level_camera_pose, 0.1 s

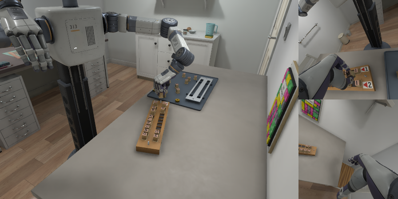R -311 172 512, 0 100 0, 73 0 -69, 96, tips 15 -12 123, 21 106 124, 4 106 125, -13 107 122, -28 104 102. L 63 464 863, 0 100 0, 98 0 18, 6, tips 15 -32 124, 16 -59 125, 7 -45 63, -10 -43 56, -22 -42 51. Base. Camera 1434, 0 50 86, 100 -1 0
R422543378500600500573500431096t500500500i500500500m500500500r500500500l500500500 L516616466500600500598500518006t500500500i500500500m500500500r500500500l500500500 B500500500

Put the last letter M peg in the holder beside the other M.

L517618452500600500600500493000t502485495i503514495
